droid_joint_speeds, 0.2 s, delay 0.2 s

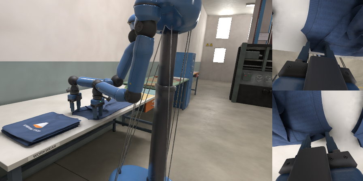R joints -7 14 81 -3 -99 -138, 512 -171 833, -5 -6 -100, 57 82 -8, 48. L joints -46 3 95 2 -98 11, 335 -60 829, -3 -3 -100, -58 -82 4, 48. Torso joints 740. Base. Camera 229 1106 1266, -13 -97 -20, -99 12 7

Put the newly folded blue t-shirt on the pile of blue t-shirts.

[0.01, 0.01, -0.14, 0.00, 0.13, 0.00, 0.49, 0.00, 0.01, -0.12, 0.00, 0.11, 0.00, 0.49, 0.000, 0.000, 0.000, 0.00]
